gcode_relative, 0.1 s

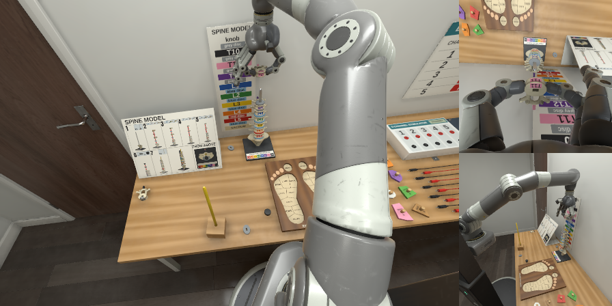R 428 -607 428, 1 1 -100, 83 55 1, 34, tips 0 -30 158, 30 94 177, 0 28 160, -30 94 176. Base. Camera 156 71 858, 35 -53 -77, -88 -47 -8

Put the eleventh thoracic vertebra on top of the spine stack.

G91 G1 X-1.3 Y1.2 Z-12.3 A0.1 B-0.2 C0.3 S19.2
